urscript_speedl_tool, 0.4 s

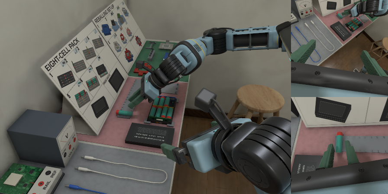R -62 570 768, -70 71 2, 0 -3 100, 27. L 87 362 366, -30 59 75, 90 -9 43, 110. Base. Camera 634, -1 58 81, 100 2 0

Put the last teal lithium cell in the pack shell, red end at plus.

speedl(in_tool([0.028, 0.004, 0.061, -0.30, -0.06, 0.39]), a=5) # right
rq_move(192) # right
speedl(in_tool([0.000, 0.000, 0.000, 0.00, 0.00, 0.00]), a=5) # left
rq_move(0) # left
set_base([0.000, 0.000, 0.000])
